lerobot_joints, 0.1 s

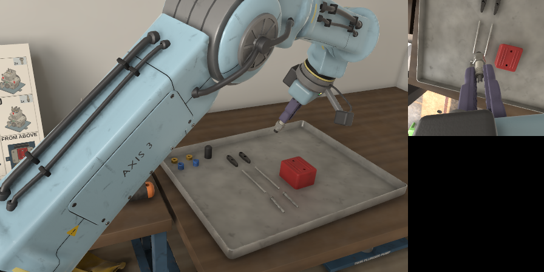R joints 74 46 12 61 -10 91 -126, 368 -552 189, 37 22 -91, 49 -87 -1, 10. Torso joints 477. Base. Camera -201 -146 507, 81 -33 -48, -36 -93 3
{"j1.pos": 73.9, "j2.pos": 46.4, "j3.pos": 12.0, "j4.pos": 61.3, "j5.pos": -10.1, "j6.pos": 90.9, "j7.pos": -126.2, "grip.pos": 13, "t1.pos": 477.2, "forward.pos": 0.0, "left.pos": 0.0, "turn_left.pos": 0.0}

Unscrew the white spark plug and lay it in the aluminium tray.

{"j1.pos": 77.5, "j2.pos": 49.3, "j3.pos": 11.2, "j4.pos": 64.4, "j5.pos": -1.4, "j6.pos": 80.0, "j7.pos": -119.8, "grip.pos": 12, "t1.pos": 477.2, "forward.pos": 0.0, "left.pos": 0.0, "turn_left.pos": 0.0}
